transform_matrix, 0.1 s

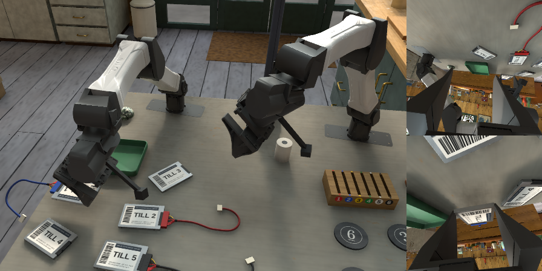R 532 -347 54, 0 -54 -84, 100 1 -1, 69. L 388 -17 155, -18 -65 -74, 97 -24 -2, 73. Camera 1034 53 687, -76 -20 -62, -25 97 0
right matrix: -0.012 1.000 -0.004 0.532 0.843 0.008 -0.538 -0.347 -0.538 -0.010 -0.843 0.054; gripper: 0.069
left matrix: 0.162 0.970 -0.179 0.388 0.723 -0.241 -0.648 -0.017 -0.672 -0.024 -0.740 0.155; gripper: 0.073

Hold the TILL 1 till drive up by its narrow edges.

right matrix: -0.004 1.000 -0.012 0.532 0.843 -0.003 -0.538 -0.347 -0.538 -0.012 -0.843 0.027; gripper: 0.059
left matrix: 0.161 0.971 -0.179 0.388 0.724 -0.239 -0.647 -0.017 -0.671 -0.026 -0.741 0.155
